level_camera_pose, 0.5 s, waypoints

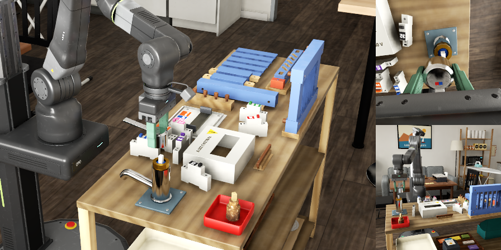R -63 745 1331, 0 100 1, -43 1 -90, 50. Base. Camera 1773, 1 47 88, 100 -2 0
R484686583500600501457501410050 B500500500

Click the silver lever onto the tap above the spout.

R487688578500600501458500409040
